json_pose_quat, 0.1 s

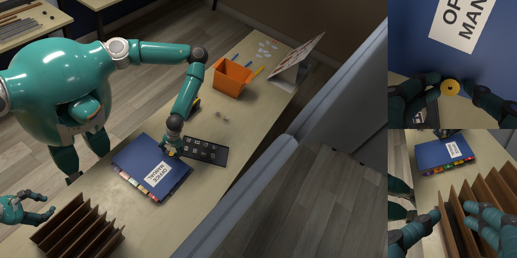R 399 -257 270, 0 68 -73, 100 -5 -4, 29, tips 0 -24 145, 12 23 146, -12 23 146. L 380 281 53, 1 0 -100, -86 -51 -1, 30, tips 0 24 145, 12 -23 146, -12 -23 146. Base. Camera 870 -216 1152, -38 49 -78, 65 75 15
{"right": {"position": [0.399, -0.257, 0.270], "rotation": [0.265, -0.681, -0.635, -0.250], "gripper": 0.029, "thumb": [0.000, -0.024, 0.145], "index": [0.012, 0.023, 0.146], "middle": [-0.012, 0.023, 0.146]}, "left": {"position": [0.380, 0.281, 0.053], "rotation": [0.002, -0.869, 0.494, -0.002], "gripper": 0.030, "thumb": [0.000, 0.024, 0.145], "index": [0.012, -0.023, 0.146], "middle": [-0.012, -0.023, 0.146]}, "base": [0.000, 0.000, 0.000]}

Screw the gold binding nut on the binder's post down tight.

{"left": {"position": [0.381, 0.281, 0.053], "rotation": [-0.002, -0.968, 0.252, -0.002], "thumb": [0.000, 0.023, 0.145], "index": [0.012, -0.023, 0.147]}}
